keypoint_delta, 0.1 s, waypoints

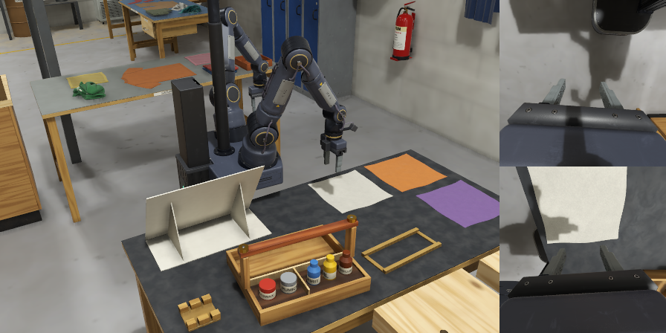R 286 913 1665, 0 100 0, 45 0 -89, 66. L 18 913 2294, 0 100 0, -93 0 -36, 66. Base. Camera 1060, -2 48 88, 100 4 0

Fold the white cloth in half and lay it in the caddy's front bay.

R505500510494500502503500497 L500500499501500500500500503 B501502484
